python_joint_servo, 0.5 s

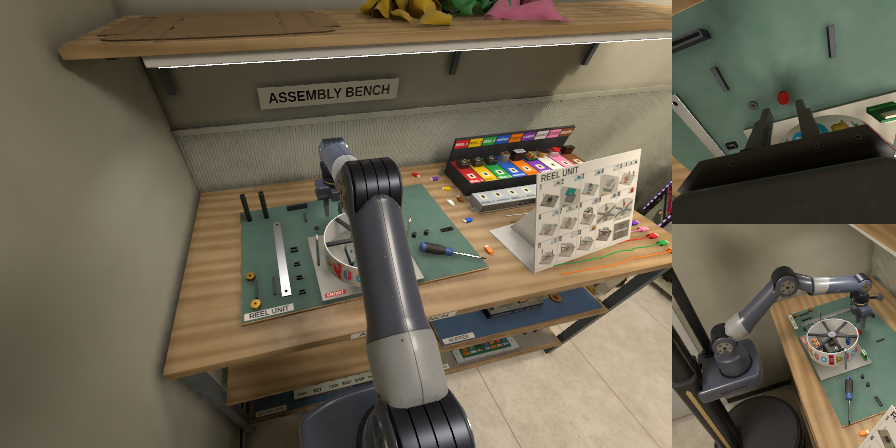R joints 3 63 41 0 77 -3, 691 -28 79, 0 0 -100, 0 -100 0, 35. Torso joints 519. Base. Camera 22 133 688, 69 -18 -70, -25 -97 0
arm.servo_j([0.046, 1.092, 0.708, 0.001, 1.341, -0.048])
arm.gripper.move(0.035)
torso.move(0.519)
base.move(0.000, 0.000, 0.000)

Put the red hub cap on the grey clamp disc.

arm.servo_j([0.046, 1.108, 0.728, 0.002, 1.301, -0.047])
